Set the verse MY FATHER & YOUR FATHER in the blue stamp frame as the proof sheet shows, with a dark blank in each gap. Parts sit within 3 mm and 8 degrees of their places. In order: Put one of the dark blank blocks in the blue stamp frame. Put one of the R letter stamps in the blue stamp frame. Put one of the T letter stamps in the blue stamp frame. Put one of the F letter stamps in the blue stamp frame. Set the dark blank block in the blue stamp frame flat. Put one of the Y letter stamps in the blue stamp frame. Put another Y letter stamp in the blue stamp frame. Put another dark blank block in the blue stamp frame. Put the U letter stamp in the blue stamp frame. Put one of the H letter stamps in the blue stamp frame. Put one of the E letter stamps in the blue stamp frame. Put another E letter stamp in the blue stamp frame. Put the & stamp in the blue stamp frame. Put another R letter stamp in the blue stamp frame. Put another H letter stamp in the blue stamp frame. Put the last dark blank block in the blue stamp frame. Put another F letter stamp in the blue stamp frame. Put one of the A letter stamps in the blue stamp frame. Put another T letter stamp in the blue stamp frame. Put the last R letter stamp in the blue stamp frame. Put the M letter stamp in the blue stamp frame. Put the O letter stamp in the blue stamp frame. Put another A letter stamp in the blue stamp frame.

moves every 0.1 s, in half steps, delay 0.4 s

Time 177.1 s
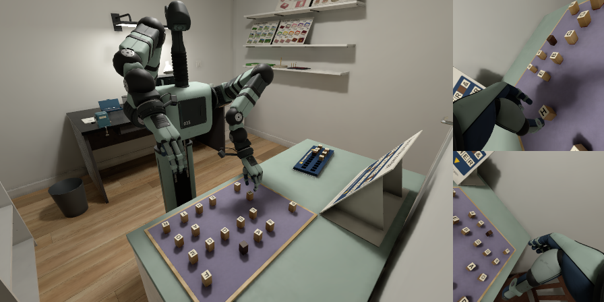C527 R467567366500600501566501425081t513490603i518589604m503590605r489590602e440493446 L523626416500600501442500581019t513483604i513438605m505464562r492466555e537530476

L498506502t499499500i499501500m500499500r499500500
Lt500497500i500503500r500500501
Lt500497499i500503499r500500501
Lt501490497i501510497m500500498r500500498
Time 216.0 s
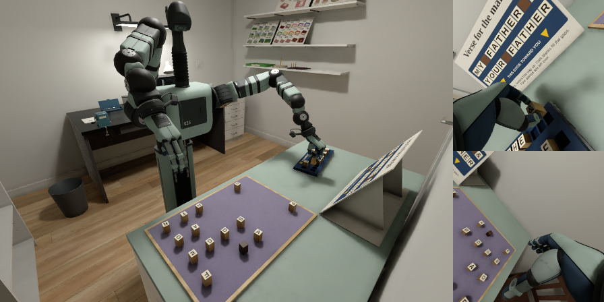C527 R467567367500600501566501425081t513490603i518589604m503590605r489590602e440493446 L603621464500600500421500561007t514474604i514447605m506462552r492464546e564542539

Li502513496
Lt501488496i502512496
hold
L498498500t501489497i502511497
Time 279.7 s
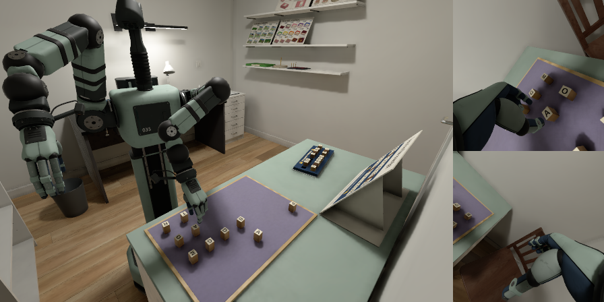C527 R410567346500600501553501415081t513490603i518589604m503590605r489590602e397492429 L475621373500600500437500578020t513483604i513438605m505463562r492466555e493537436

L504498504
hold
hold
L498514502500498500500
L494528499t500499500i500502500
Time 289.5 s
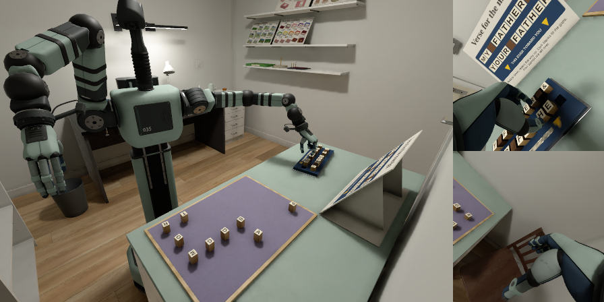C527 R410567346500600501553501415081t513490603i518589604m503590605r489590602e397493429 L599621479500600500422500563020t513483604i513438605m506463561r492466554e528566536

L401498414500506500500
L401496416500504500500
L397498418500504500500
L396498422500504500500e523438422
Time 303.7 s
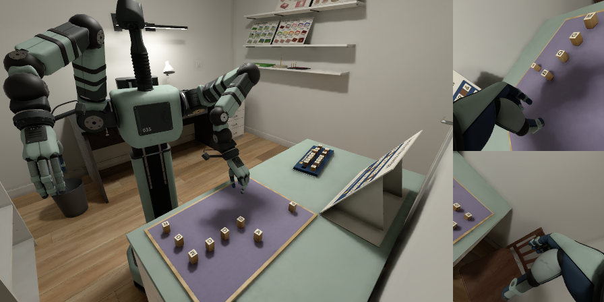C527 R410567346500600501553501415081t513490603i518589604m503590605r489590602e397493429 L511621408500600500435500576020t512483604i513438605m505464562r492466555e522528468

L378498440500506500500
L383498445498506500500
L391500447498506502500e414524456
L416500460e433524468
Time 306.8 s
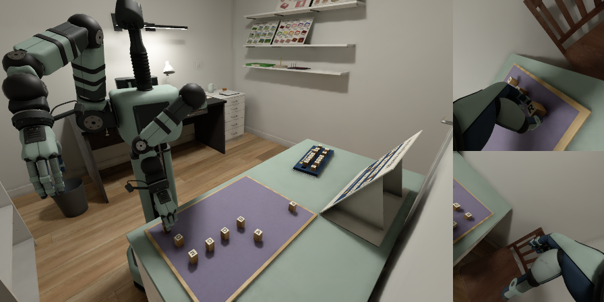C527 R410567346500600501553501415081t513490603i518589604m503590605r489590602e397492429 L451634376500600500444500583011t513477604i513445605m506464563r492466556e472541429

L500488502t501485495i502515494m500500497r500500497
L502474502t501484495m500500497
L509456507t502484495i503516495m500500497r500500498
L519446514m500500497r500500498
L543444527500498500500r500500498e551460526
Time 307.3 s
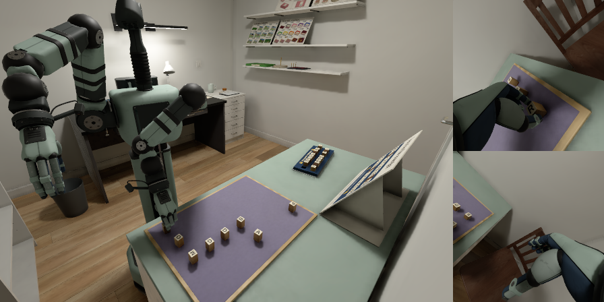C527 R410567346500600501553501415081t513490603i518589604m503590605r489590602e397492429 L451634376500600500444500583008t513476604i513447605m506464562r492466555e472541429

L572456542500494500500m500500497r500500498
L598472555500494500500
L614486563500494500500m500500497r500500498
L619496568500492500500
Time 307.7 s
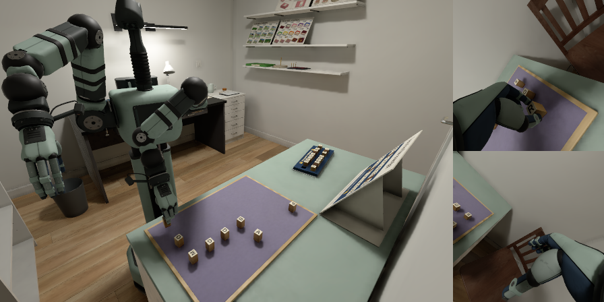C527 R410567346500600501553501415081t513490603i518589604m503590605r489590602e397492429 L452626377500600500444500583007t513475604i514448605m506463558r492466552e475535431

L617500570500492500500e601492568
L617500572500492500500i501514495m500499499r500499498e602500578
L617500572500494500500
L617498572502492500500
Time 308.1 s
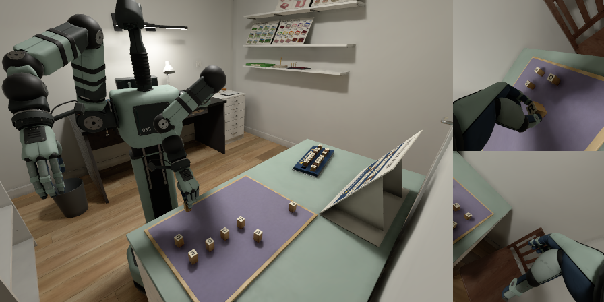C527 R410567346500600501553501415081t513490603i518589604m503590605r489590602e397493429 L471619387500600500441500581007t513475604i514448605m506463555r492466550e492528440

L615500573502492500500
L612500575500492500500t502485495r500499499e577524623
L612500575500492500500e569534637
L612500577500492500500
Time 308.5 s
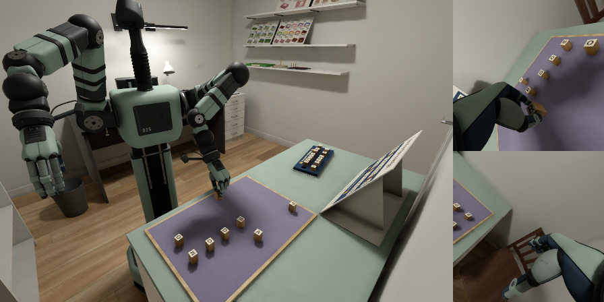C527 R410567346500600501553501415081t513490603i518589604m503590605r489590602e397493429 L496619401500600500437500577007t513475604i513448605m506463553r492465548e513526456

L612498577500492500500
L608498577500494500500
L606500578500494500500
L606500580502492498500
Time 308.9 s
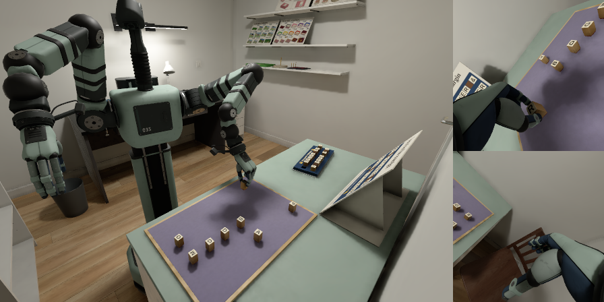C527 R410567346500600501553501415081t513490603i518589604m503590605r489590602e397493429 L521620416500600500432500574007t513475604i513448605m506462553r492464547e529531482

L606498580502492498500
L606498580500494500500
L602500580500494500500
L603500584502492500500
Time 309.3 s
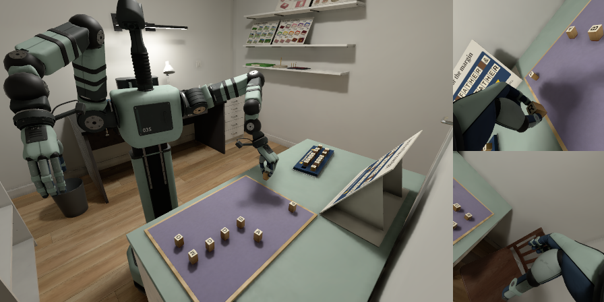C527 R410567346500600501553501415081t513490603i518589604m503590605r489590602e397493429 L545619433500600499428500570007t513475604i513448605m506462553r492464547e534542512

L601500582502492498500
L596500579500494498500
L586502574500494498500
L572504560
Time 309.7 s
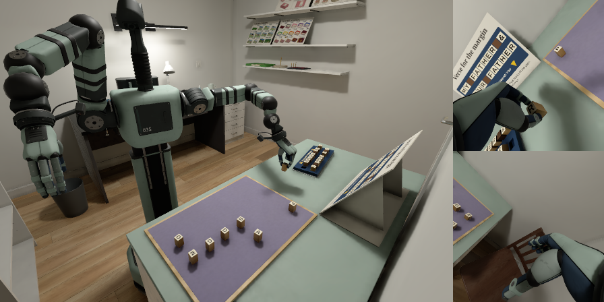C527 R410567346500600501553501415081t513490603i518589604m503590605r489590602e397493429 L568620450499600499425500566007t513475604i513448605m506462553r492464547e531559531

L553510544500496498500
L529524525
L509536511
L500532504
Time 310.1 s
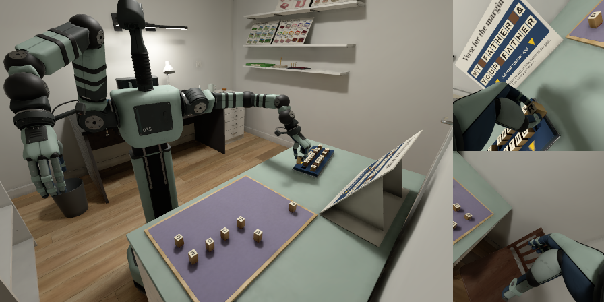C527 R410567346500600501553501415081t513490603i518589604m503590605r489590602e397493429 L589620467500600500421500562007t513475604i513448605m506462553r492464547e528568535

L498520502t501484495r500499500
L498508500
hold
hold
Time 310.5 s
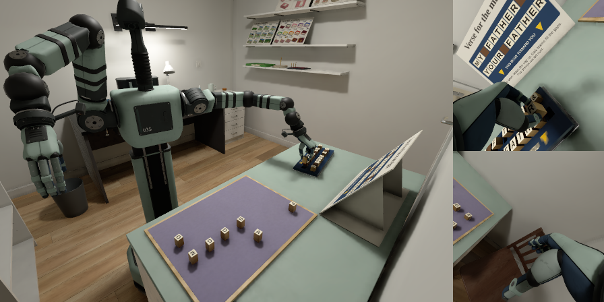C527 R410567346500600501553501415081t513490603i518589604m503590605r489590602e397493429 L597625473500600500420500561007t513475604i513448605m506462553r492464547e529567534

L496498502
hold
Lt501485495
hold
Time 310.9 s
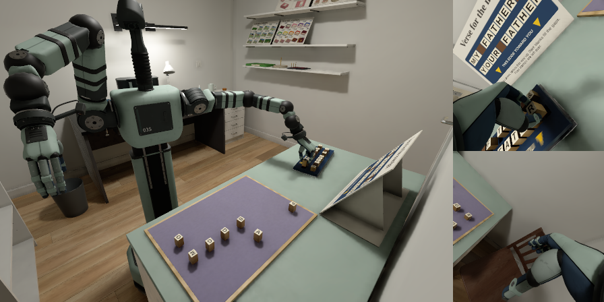C527 R410567346500600501553501415081t513490603i518589604m503590605r489590602e397493429 L597628473500600500420500561007t513475604i513448605m506462553r492463547e529567534

hold
hold
hold
L494496499
L492496499
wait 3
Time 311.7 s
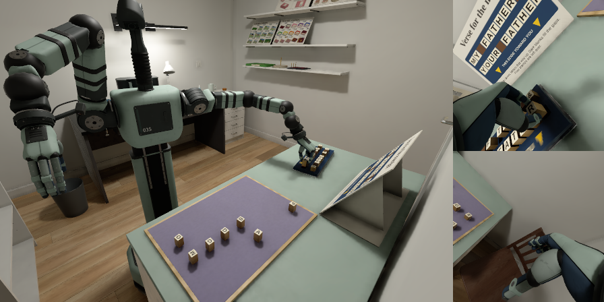C527 R410567346500600501553501415081t513490603i518589604m503590605r489590602e397493429 L597629473500600500420500561007t513475604i513448605m506462553r492463547e529567534

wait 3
L498498502500498500500
L498502500500494498500
L498504498500492498500
L498506500
L498506502
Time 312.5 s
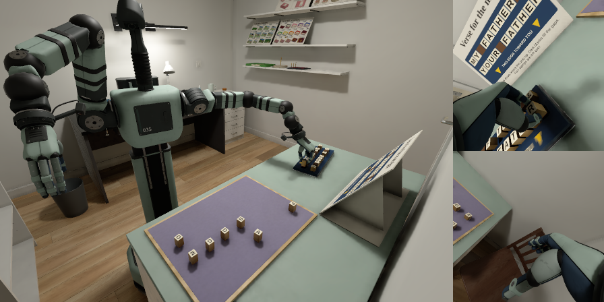C527 R410567346500600501553501415081t513490603i518589604m503590605r489590602e397493429 L596628473500600500420500561007t513475604i513448605m506462553r492463547e529568535

L498508502
L496508502
L496508502
L496508502
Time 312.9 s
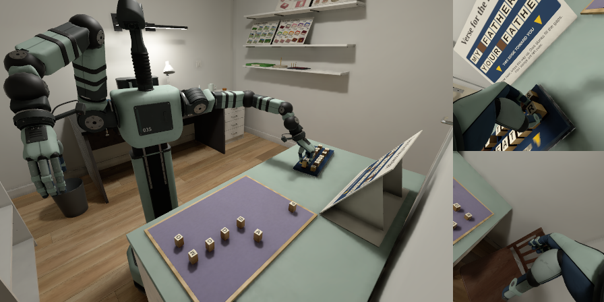C527 R410567346500600501553501415081t513490603i518589604m503590605r489590602e397493429 L597630472501600500418501557007t513475604i513448605m506462553r492463547e529567534

L498506502
L498504502
hold
hold
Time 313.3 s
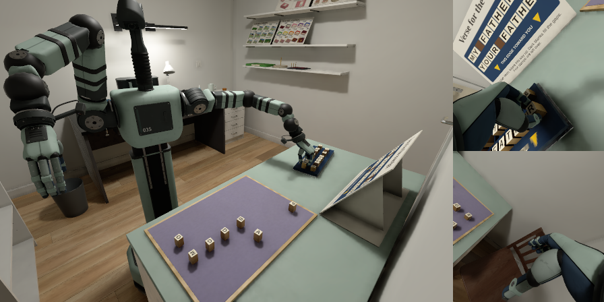C527 R410567346500600501553501415081t513490603i518589604m503590605r489590602e397493429 L597632472501600500418501557007t513475604i513448605m506462553r492463547e529567534

hold
Lt500492498i501507498
L496500502t500499500i500501500
Lt500501500i500499500
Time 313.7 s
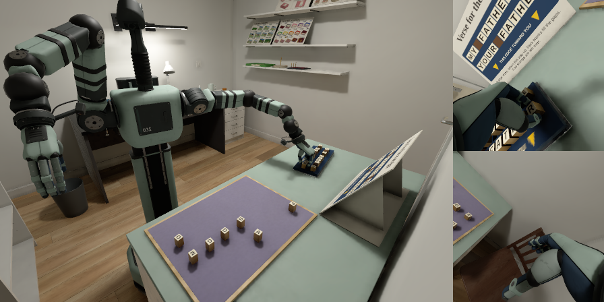C527 R410567346500600501553501415081t513490603i518589604m503590605r489590602e397493429 L597633472501600500418501557007t513475604i513448605m506462553r492463547e529566534

hold
L498496502t500501500i500499500
L498492502
L498482500t500504500i500496500
L494474499
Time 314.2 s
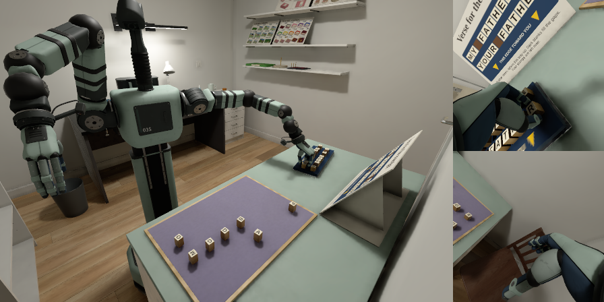C527 R410567346500600501553501415081t513490603i518589604m503590605r489590602e397493429 L597633472501600500418501557010t513477604i513446606m506462553r492463547e529566534

L489460495500504500500t500502500m500501502r500501502
L479454488502508500500m500500505r500501504
L461458467500516500500t500503500i500496500m500500505r500501504
L444466447500522500500m500500505r500501505
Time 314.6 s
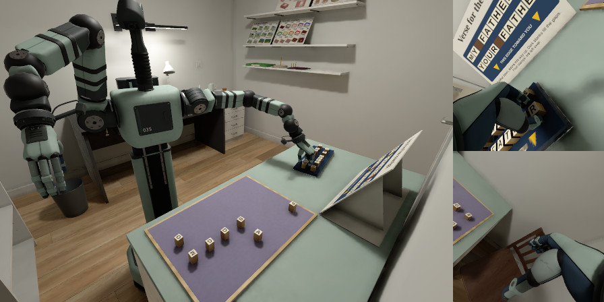C527 R411567346500600501553501415081t513490603i518589604m503590605r489590602e397493429 L597632472501600500418501557013t513479604i513444605m506462553r492463547e529567534

L429480436500528500500m499500504r500501504
L419488429500534500500m499500504r500501504
L418496428500534500500m500500502
L418496426500534500500
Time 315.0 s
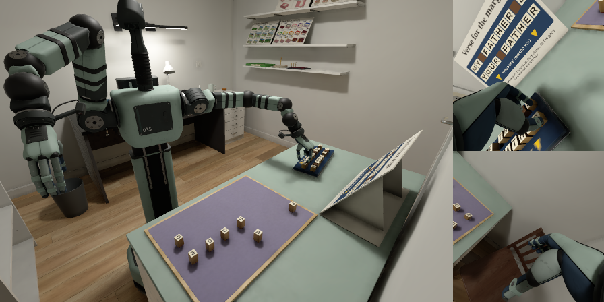C527 R410567346500600501553501415081t513490603i518589604m503590605r489590602e397493429 L593624469501600500422501562016t513481604i513441605m506463557r492465550e529567535

L418498426500534500500
L418498426500536500500
L418498424500536500500
L420498427500534500500e514458443
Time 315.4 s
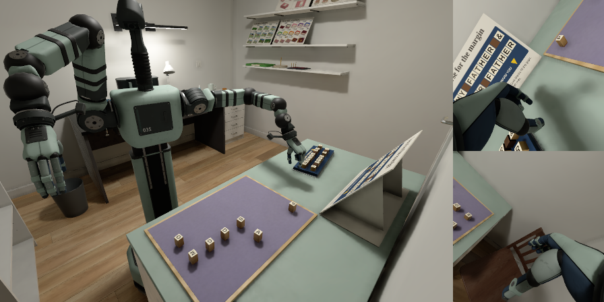C527 R410567346500600501553501415081t513490603i518589604m503590605r489590602e397493429 L575622452501600500440501580020t513483604i513438606m505463562r492466555e530563533

L418496424498534502500e511460437
L420496427498534502500e508460428
L418496426500534500500e507466424
L418498426500534500500e503472420
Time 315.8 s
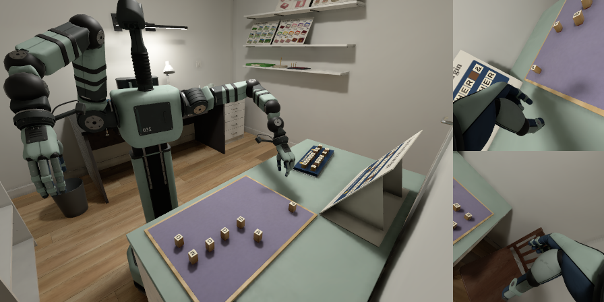C527 R410567346500600501553501415081t513490603i518589604m503590605r489590602e397493429 L558622436502600501463500593020t513483604i513438606m505463562r492466555e533551524

L418498424498534500500
L420496425498534500500
L420496427500534500500
L420498427500534500500
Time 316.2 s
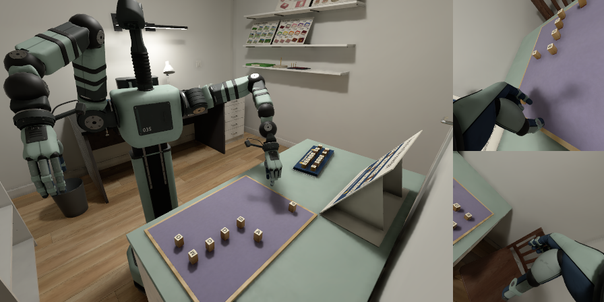C527 R410567346500600501553501415081t513490603i518589604m503590605r489590602e397493429 L541622420501600501487500599020t513483604i513438606m505463562r492466555e535543510

L418498424500534502500
L418498424500534502500
L420498425500534500500e472506412
L420498427498534500500
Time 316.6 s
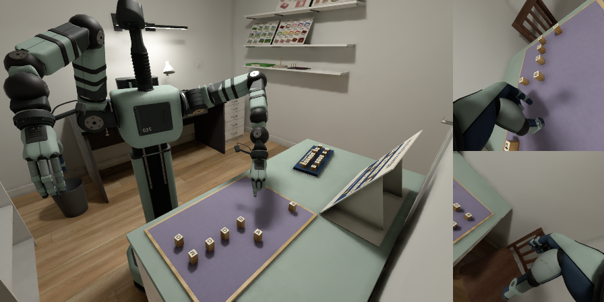C527 R410567346500600501553501415081t513490603i518589604m503590605r489590602e397493429 L526622406501600500509500600020t513483604i513438606m505463562r492466555e534538491

L420498427498534500500
L420496427500534500500
L420498427500534500500
L418498426500534500500
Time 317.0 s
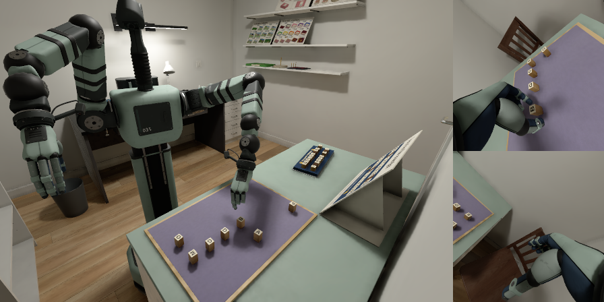C527 R410567346500600501553501415081t513490603i518589604m503590605r489590602e397493429 L507622387501600500536499593020t513483604i513438606m505463562r492466555e528537472

L422498427500532500500
L427498431500530502500
L438500445498526502500
L452500458498520500500
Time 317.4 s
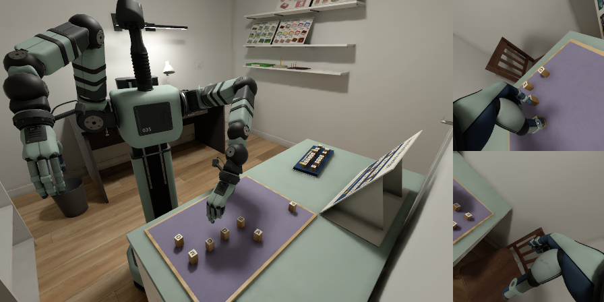C527 R410567346500600501553501415081t513490603i518589604m503590605r489590602e397493429 L490622372500600500559499581020t513483604i513438606m505463562r492466555e518539454

L471500475498512500500
L483500488500508500500
hold
hold
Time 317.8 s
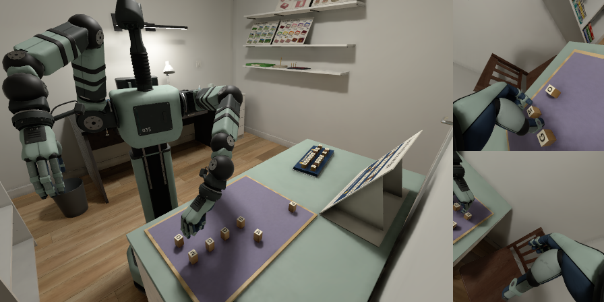C527 R410567346500600501553501415081t513490603i518589604m503590605r489590602e397493429 L476622358500600500574500567020t513483604i513438606m505463562r492466555e504544440

L502498502
hold
hold
hold
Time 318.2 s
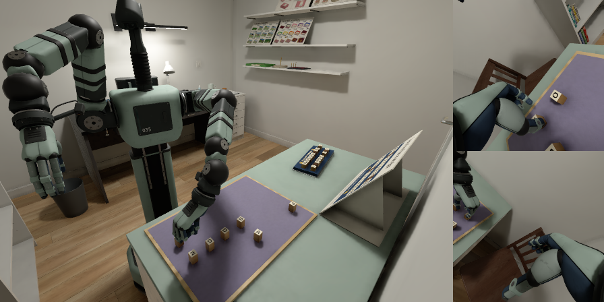C527 R410567346500600501553501415081t513490603i518589604m503590605r489590602e397493429 L473622355500600500578500563020t513483604i513438606m505463562r492466555e498547435

hold
L502500504
L504500504
L504500504
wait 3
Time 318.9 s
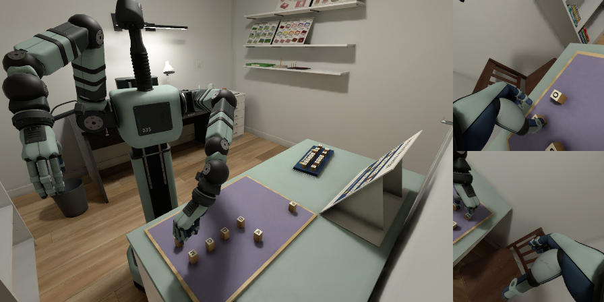C527 R410567346500600501553501415081t513490603i518589604m503590605r489590602e397493429 L473622355500600500578500563020t513483604i513438606m505463562r492466555e499547435

B503500500
B511500499
B519500498
B522500498
B515500499
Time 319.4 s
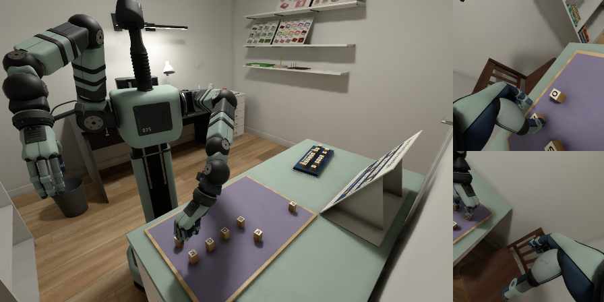C527 R410567346500600501553501415081t513490603i518589604m503590605r489590602e397493429 L473622355500600500578500563020t513483604i513438606m505463562r492466555e499547436

hold
hold
hold
hold
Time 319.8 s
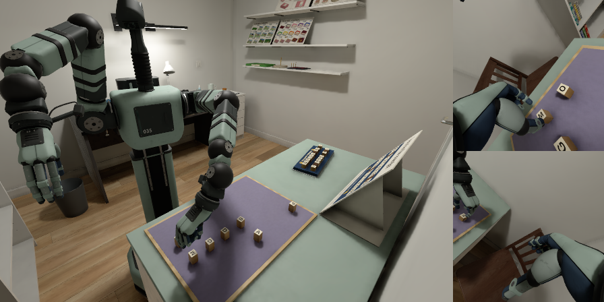C527 R413567340500600501552501415081t513490603i518589604m503590605r489590602e400493423 L476622349500600500578500563020t513483604i513438606m505463562r492466555e502548430

hold
hold
hold
hold
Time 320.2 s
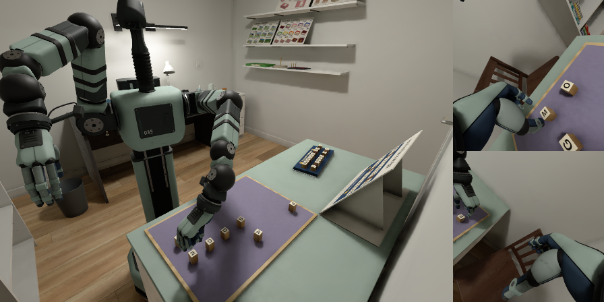C527 R413566340500600501552500415081t513490603i518589604m503590605r489590602e400492423 L476621349500600500578500563020t513483604i513438606m505463562r492466555e503547429

hold
R500498504 L500498504
hold
hold
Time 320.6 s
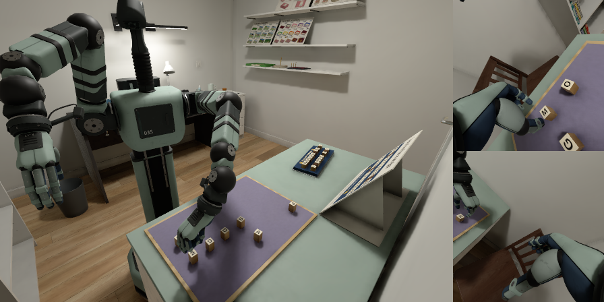C527 R414568338500600501552501415081t513490603i518589604m503590605r489590602e401493422 L477623348500600501578500563020t513483604i513438606m505463562r492466555e503547428

hold
hold
hold
L500512504
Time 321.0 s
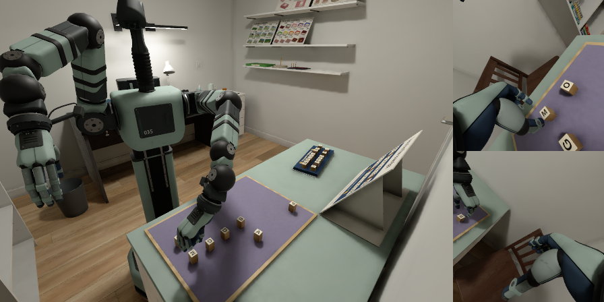C527 R414567339500600501552501415081t513490603i518589604m503590605r489590602e401493423 L477622348500600500578500563020t513483604i513438606m505463562r492466555e503547429

L498526504500502500500i500501500
L498538504t500499500
L498540504500502500500t500498500i500502500
L500536504t500497500i500503500
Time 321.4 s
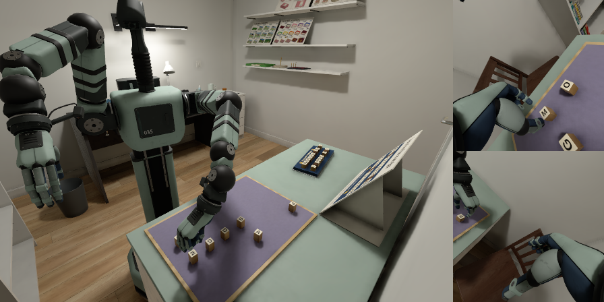C527 R414567339500600501552501415081t513490603i518589604m503590605r489590602e401493423 L477622348500600500578500563020t513483604i513438606m505463562r492466555e503547429

L500524504t501493499i501508499m500500499r500500499
L500512502t500498500i500503500m500500501r500501500
L500504502t500496500i500504500
Li499504500r500500501
